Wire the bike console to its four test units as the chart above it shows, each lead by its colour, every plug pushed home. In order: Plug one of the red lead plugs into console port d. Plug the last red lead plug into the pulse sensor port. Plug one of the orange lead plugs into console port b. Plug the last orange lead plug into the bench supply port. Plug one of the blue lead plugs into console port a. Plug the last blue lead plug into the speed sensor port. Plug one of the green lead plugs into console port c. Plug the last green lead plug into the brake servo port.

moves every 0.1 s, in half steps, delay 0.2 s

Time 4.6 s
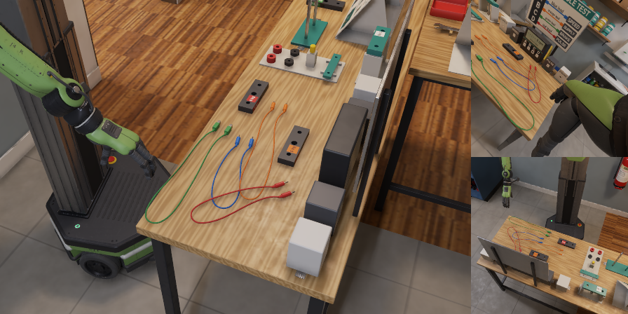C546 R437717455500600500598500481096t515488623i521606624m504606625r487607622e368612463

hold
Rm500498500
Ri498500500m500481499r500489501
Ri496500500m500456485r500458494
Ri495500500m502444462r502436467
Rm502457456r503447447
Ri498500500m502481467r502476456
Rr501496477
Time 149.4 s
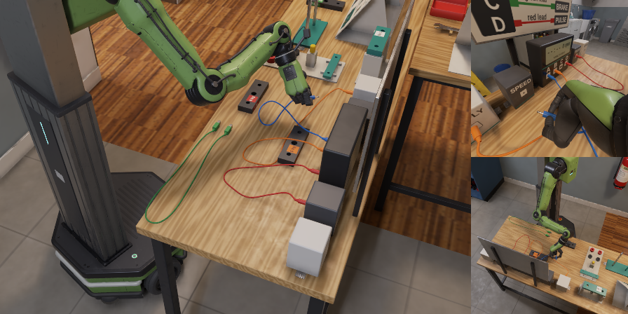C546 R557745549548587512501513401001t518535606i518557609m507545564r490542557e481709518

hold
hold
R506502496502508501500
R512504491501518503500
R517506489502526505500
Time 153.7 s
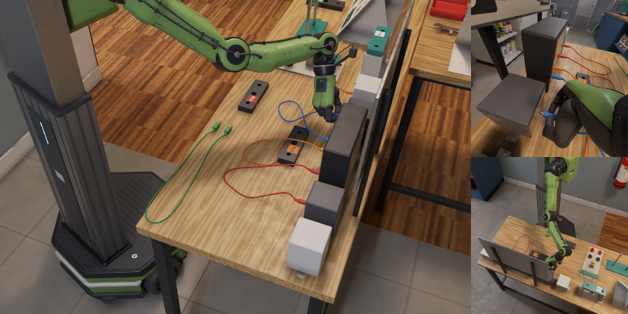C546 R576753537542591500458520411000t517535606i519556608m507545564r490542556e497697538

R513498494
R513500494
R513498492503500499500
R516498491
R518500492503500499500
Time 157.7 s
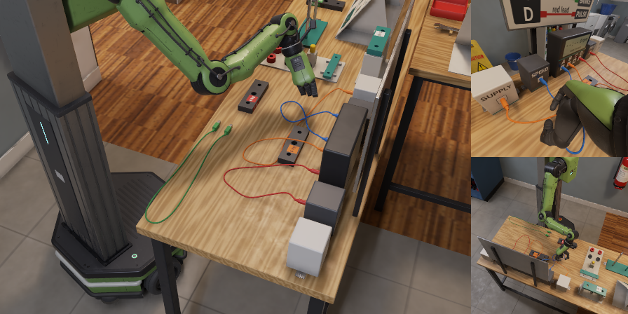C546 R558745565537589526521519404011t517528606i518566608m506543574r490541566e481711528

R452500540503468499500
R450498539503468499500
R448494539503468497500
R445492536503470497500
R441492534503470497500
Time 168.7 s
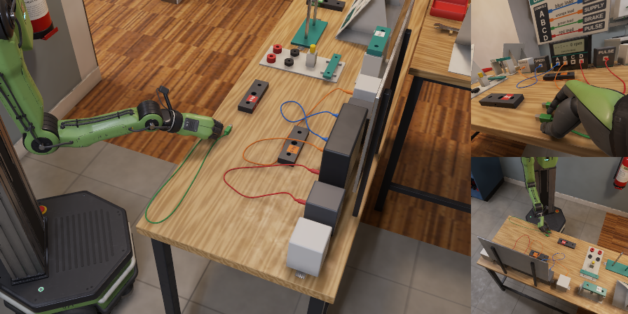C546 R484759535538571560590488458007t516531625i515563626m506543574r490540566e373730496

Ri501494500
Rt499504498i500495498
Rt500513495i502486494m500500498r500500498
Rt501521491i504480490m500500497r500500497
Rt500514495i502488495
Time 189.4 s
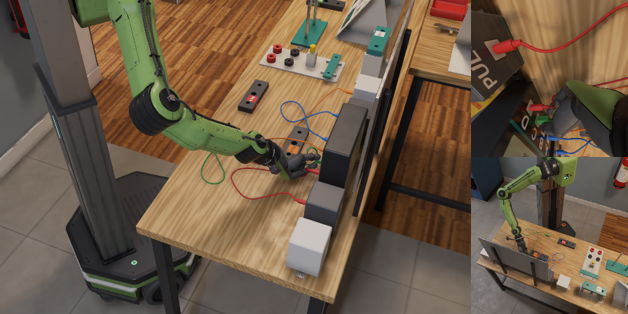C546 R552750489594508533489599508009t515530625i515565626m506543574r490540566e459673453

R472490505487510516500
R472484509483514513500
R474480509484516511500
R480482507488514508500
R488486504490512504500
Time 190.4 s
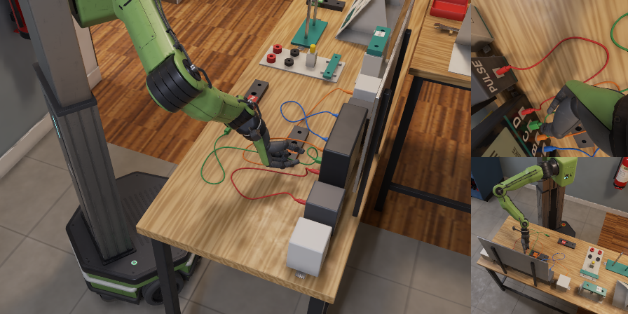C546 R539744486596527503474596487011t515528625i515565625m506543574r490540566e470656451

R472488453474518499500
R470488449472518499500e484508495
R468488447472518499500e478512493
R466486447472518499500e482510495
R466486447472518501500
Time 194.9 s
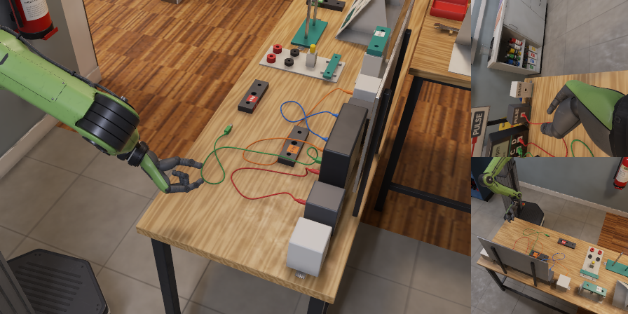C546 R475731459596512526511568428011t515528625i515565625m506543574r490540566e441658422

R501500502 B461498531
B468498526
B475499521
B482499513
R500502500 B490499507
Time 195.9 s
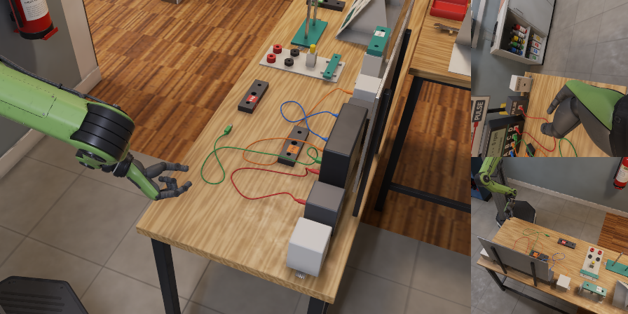C546 R469731460591512540522568430011t515528625i515565625m506543574r490540566e441657419

R498498504 B500499557
B500499565
B500499571
B500499577
B501499580
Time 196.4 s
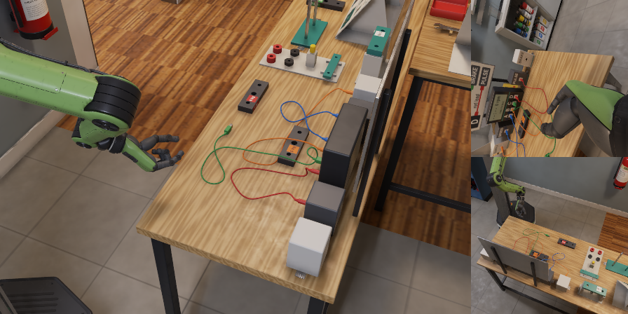C546 R457731495579512561538568437011t515528625i515565625m506543574r490540566e440657444

B501499582
R499500502 B501499582
B500499579
B501499573
B501499567
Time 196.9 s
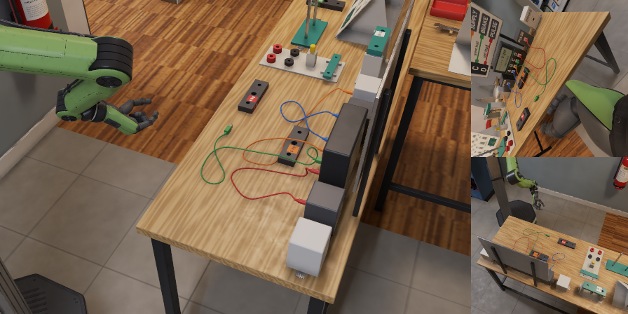C546 R436731529560512579553568449011t515528625i515565625m506543574r490540566e431658479

R502500498 B501499560
B501499551
B501499538
R500500496 B501499527
B501499515
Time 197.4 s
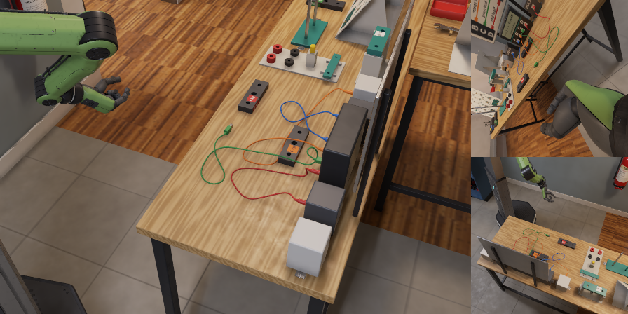C546 R414731551543512589562568461011t515528625i515565625m506543574r490540566e420658501

R503500496
hold
hold
hold
R520510499493500493500 B500500500
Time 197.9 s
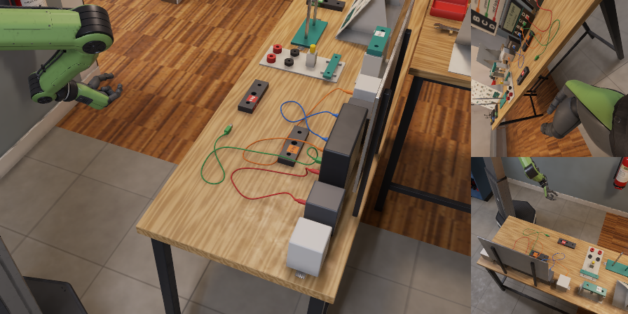C546 R411731553541512591563568462011t515528625i515565625m506543574r490540566e418657504

R545522497486498486500
R566532494479498480500
R576536492475498478500
R583536489471498477500
R584532483471498477500
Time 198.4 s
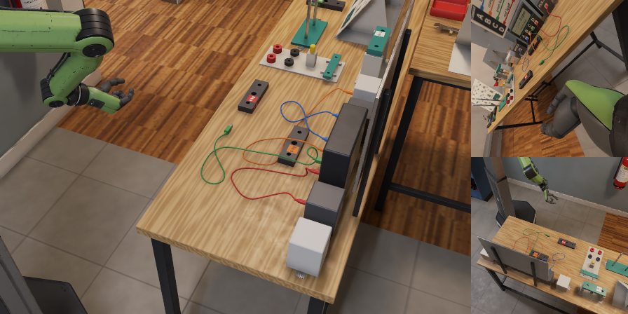C546 R423737552542519589571554455011t515528625i515565625m506543574r490540566e419659500

R584530479471498479500
R587528475471498479500
R588524472471498481500
R589522466471500481500
R589518462469500481500
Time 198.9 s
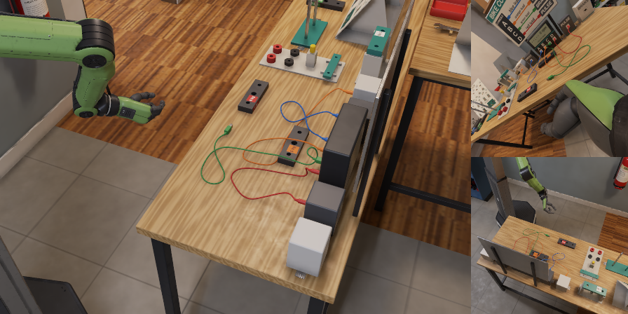C546 R446745546545534583580527446011t515528625i515565625m506543574r490540566e420661493

R588516459469500481500
R588512455468500483500
R587510451468500485500
R586506447468500485500
R582506446468500487500
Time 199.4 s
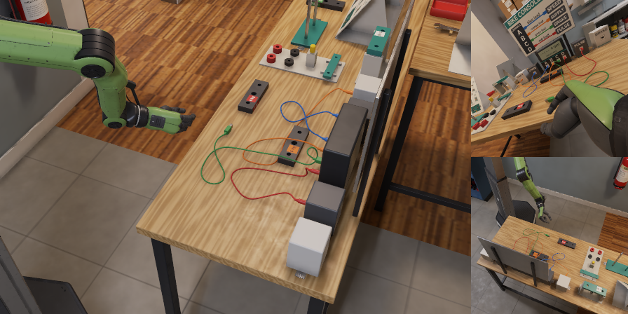C546 R471749533551550570582495443011t515528625i515565625m506543574r490540566e421663487

R577506450471500491500
R566510456474498498500
R545514473481496503500
R524518490490494511500
R508518501496496512500
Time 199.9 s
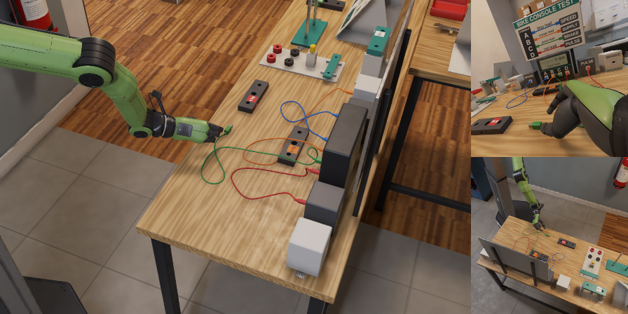C546 R487751523552562559583480447011t515528625i515565625m506543574r490540566e422665481

R502512502499496508500
R500508502499498504500
hold
hold
hold
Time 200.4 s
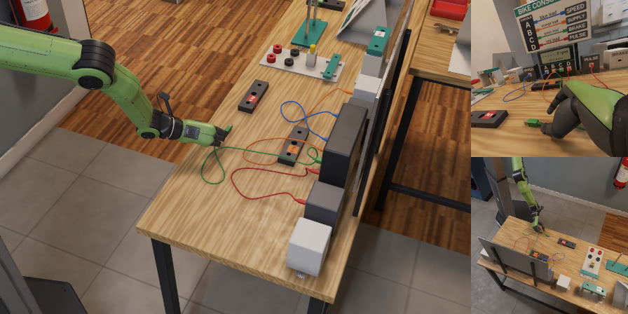C546 R488755523547566559585485450011t515528625i515565625m506543574r490540566e422665481

hold
R506504511500498502500
R515510521497496504500
R518514527497496506500
R518516527497496506500
R515512523497496504500
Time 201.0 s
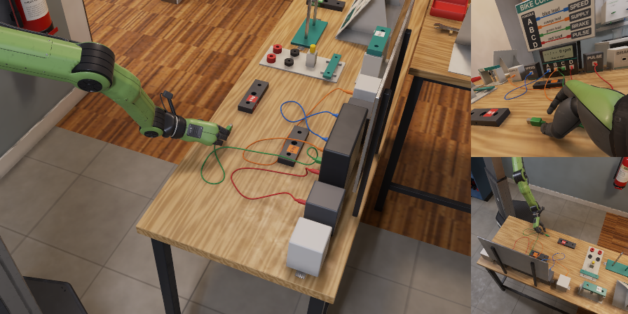C546 R490756527544568559586486452011t515528625i515565625m506543574r490540566e420669481

R512508516497496504500
R508506511
R505504509498498502500
hold
hold
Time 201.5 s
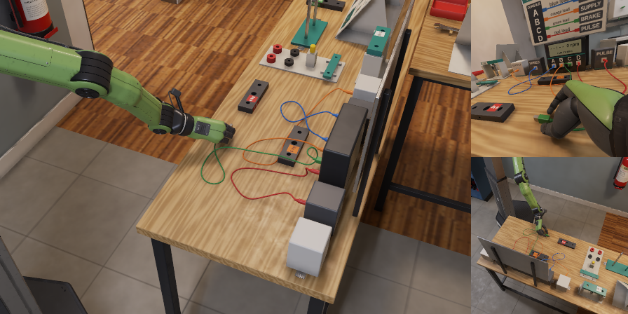C546 R493759531540570559588488454011t516528624i515565625m506543574r490540566e418673483

Rt499500500
Rt499505500i500497501
hold
Rt499505500i500496500
Rt500505500i501493500
Rt500504500i501493500
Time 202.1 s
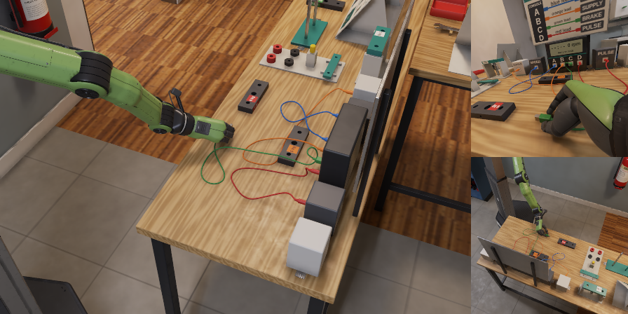C546 R493759531540571559588488455005t515533624i515562626m506543574r490540566e418673483

R500500500t500505500
Rt500506498i501494498
Rt501515495i502486494m500500498r500500498
Rt502523490i504477489m500500497r500500497
Rt502524490i504476489m500500497
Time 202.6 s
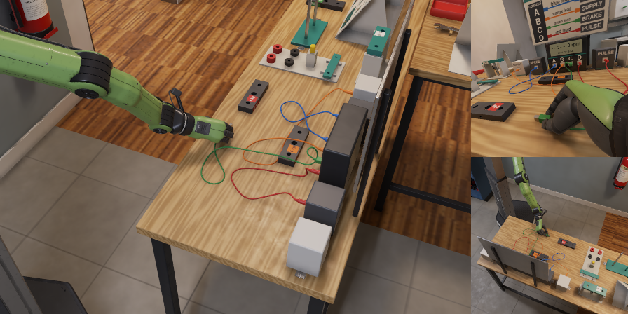C546 R493759531540571559588488455001t515535625i516559626m506543574r490540566e418674483

Rt502525489i504476489m500500497r500500497
Rt503524490m500500497r500500497
Ri501476489m500500497
Rt505524490m500500497r500500497
hold
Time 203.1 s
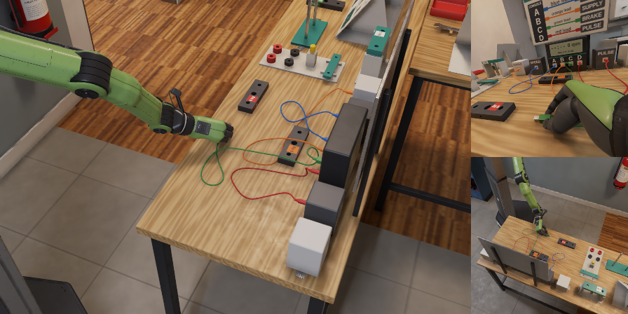C546 R493759531540570559588488455000t514536624i517558626m507543569r490540561e418674483

R500496500m500500497r500501497
R500482500e500482500
R500464500t505524490m500500497r500501498e498466500
R500450500e500452500
R498450500e500452500
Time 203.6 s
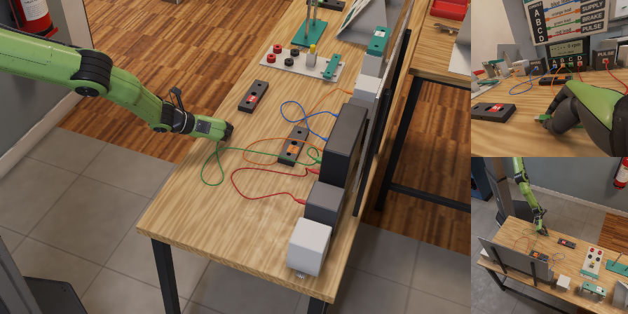C546 R493754531540571559588488455000t514536624i516558626m507544564r490541557e418670483

R500456500t506524490m500501499r500501499e500458500
R500472500e500472500
R500490500
hold
hold
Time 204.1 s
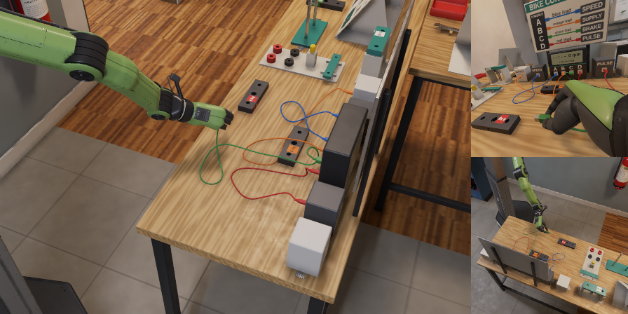C546 R493747531540571558588488455000t516536624i516558626m507544563r490542556e418661483

hold
hold
R486500512508502503500t504523491i503478491r500501500
R470502525517502509500t504520492i503480492
R457502538522504514500t503519493i501481492
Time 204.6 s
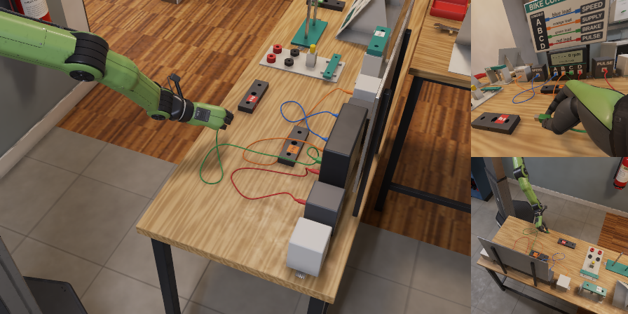C546 R492747532540570560588489454000t516536624i518558626m507544563r490542556e418661483

R453502539526506514500t504517494
R447502538528506517500t505516494i502484494
R445502538527506519500i502485494
R445500538525506518500t503516495
R444502534525506518500t501515495i502486495
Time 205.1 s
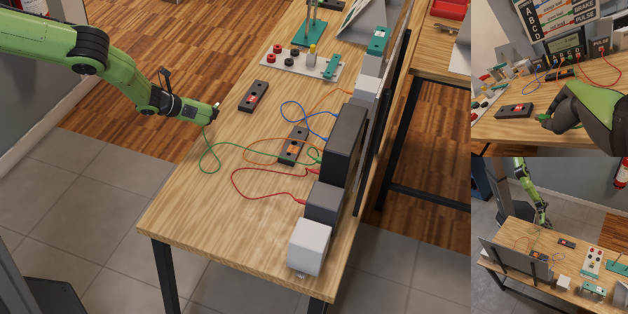C546 R479747543534558574585514450001t518536624i516558626m507544563r490543556e419658486

R442500531523508518500
R441500529523508520500
R441500525523508520500
R440498523523508522500
R440498521523508522500
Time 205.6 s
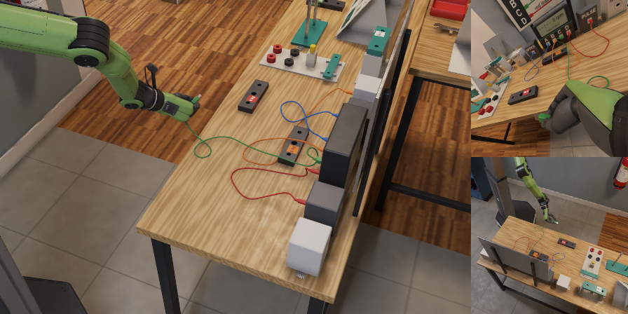C546 R465747551531548582578537450001t517536624i516558626m507544563r490543556e419655489

R441498517521508522500
R451498512516508517500
R462498508512506514500
R479498505
Rt499514495
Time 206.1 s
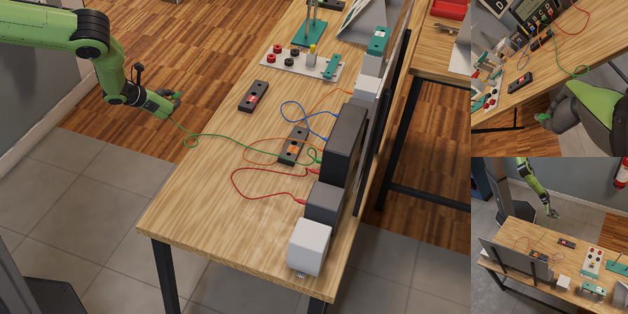C546 R451746555530538587566558452001t517536624i516558626m507544563r490543556e420652492

R498500500500500500500
R500500500
hold
hold
B500500499
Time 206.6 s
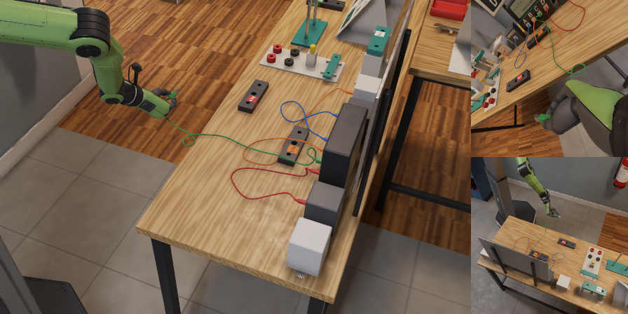C546 R451746555530538588566558452001t515536624i516559626m507544563r490543556e420652492

B498500493
B494500482
B491500469
R503498494 B488500458
R503498494 B485501447
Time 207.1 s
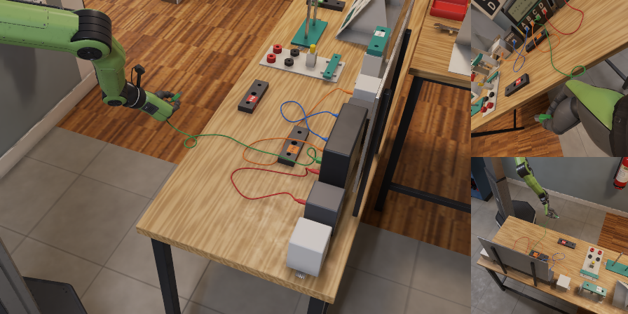C546 R459746546535538586563558448001t515536624i516559626m507544563r490543556e423652486

B481501438
R502500498 B479501431
B478502426
R500498496 B476502419
B475502417
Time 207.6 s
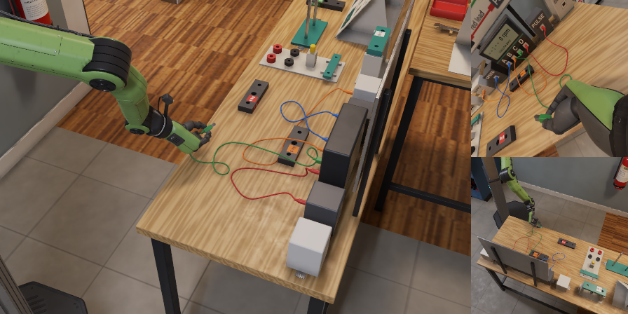C546 R485746506552538577551558437001t515536624i516559626m507544563r490543556e438652453

B475502417
B475502416
B476502419
B477502423
B479502430
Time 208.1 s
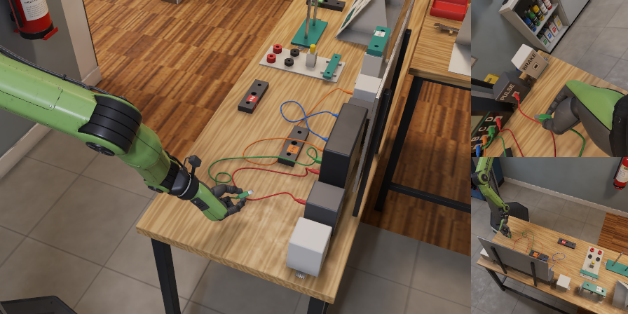C546 R505746442572538558530558424001t515536624i516559626m507544563r490543556e445652406

B481502437
R499500503 B484501447
B486501457
B489501467
B493501477
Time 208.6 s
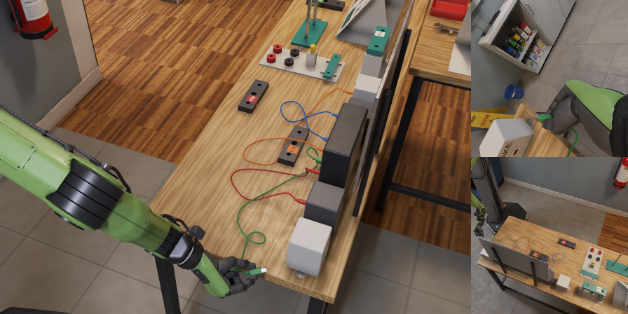C546 R508746394582538542513558420001t515536624i516559626m507544563r490543556e441652371

R500500503 B497501489
R499500506
hold
hold
hold
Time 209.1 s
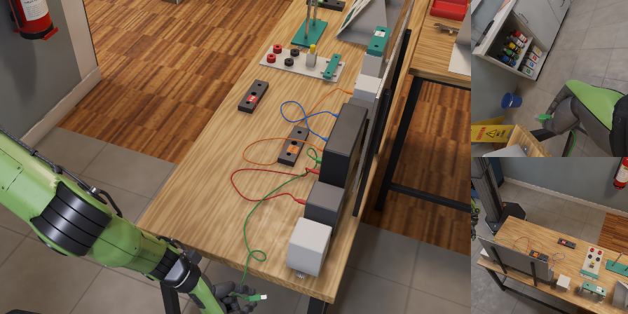C546 R507746385584538538510558419001t515536624i516559626m507544563r490543556e439652364

hold
hold
hold
R504502518510502500500 B500500500
R506504534521506501500
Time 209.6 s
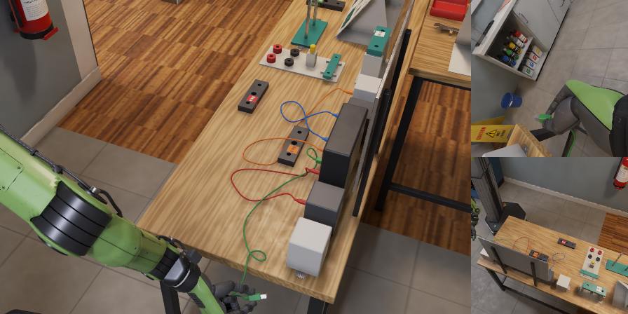C546 R507746385584538538510558419001t515536624i516559626m507544563r490543556e439652364

R510506548528508501500
R510506555532508503500
R511506560535508503500
R511504560535508503500
R511502563535508503500
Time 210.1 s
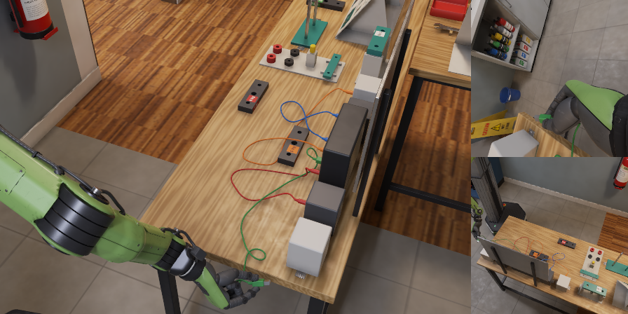C546 R510747397586529541504576436001t515536624i516559626m507544563r490543556e439655367

R511500563535508506500
R511498563535508506500
R511496563535508506500
R509494564535508506500
R509494561535508506500
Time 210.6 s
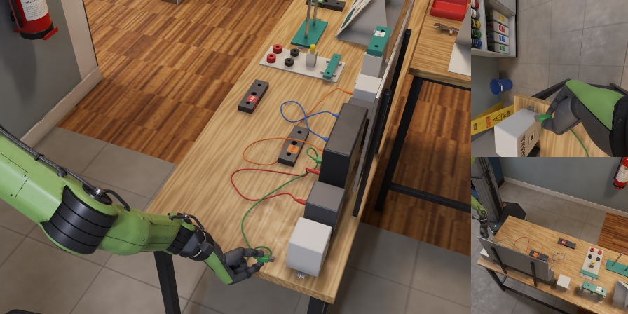C546 R513747413589520542497593463001t515536624i516559626m507544563r490543556e440660370

R511494560533508507500
R512496554531506507500
R515504542524504504500
R517512525517502502500
R515516509
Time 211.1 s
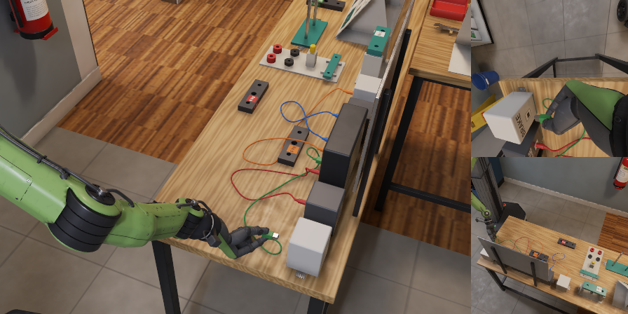C546 R517747427591512540491599491001t515536624i516559626m507544563r490543556e439665375

R510516500504500499500
R506512498
hold
hold
R500500500500500500500
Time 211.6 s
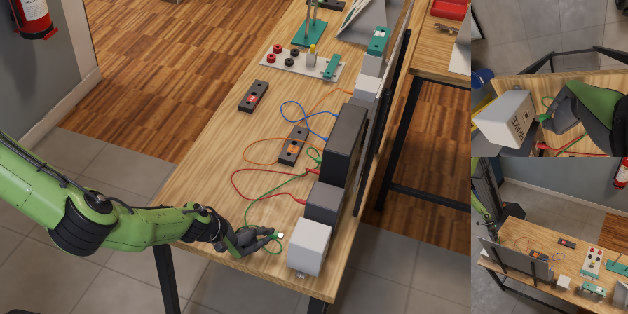C546 R519750428591511540491599494001t515536624i516559626m507544563r490543556e437671377

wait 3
R503500498503504500500
R509502495503508500500
R514504495504508499500
R515502493
R515500493502502499500
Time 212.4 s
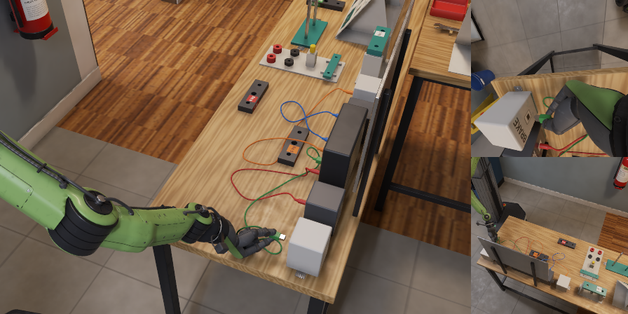C546 R521750427592510537491600497001t515536624i516559626m507544563r490543556e436672378

R514500495
hold
R504500499
R506498498502500499500
R509498495503500500500
